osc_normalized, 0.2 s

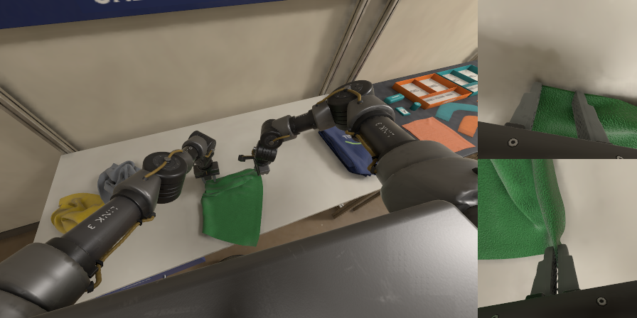R 532 -211 901, 26 0 -97, 97 0 26, 4. L 563 22 836, 0 0 -100, -4 -100 0, 40. Base. Head -14 54. Camera 120 -18 1604, 56 -14 -81, -25 -97 0

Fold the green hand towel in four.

[0.000, 0.000, 0.000, 0.000, 0.000, 0.000, 1.00, 0.000, 0.000, 0.000, 0.000, 0.000, 0.000, 0.28, 0.000, 0.000, 0.000, 0.000, 0.000]
